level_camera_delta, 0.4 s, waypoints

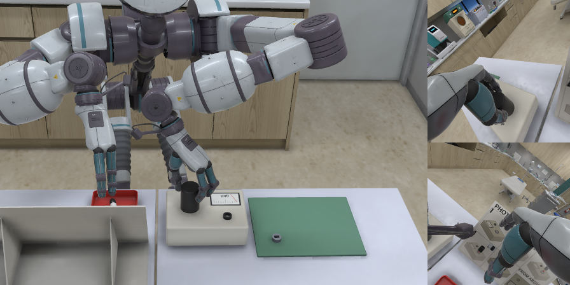R -223 949 1197, 0 100 0, 25 0 -97, 119, tips 21 -14 152, 30 130 154, 6 130 155. L -13 1067 1278, 0 100 0, -87 0 50, 47, tips 22 -22 153, 30 -90 155, 6 -89 154. Camera 1935, 3 58 82, 100 -5 0

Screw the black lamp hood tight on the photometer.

R500500500 L499500501501541501483t501482497i500515497m500507498
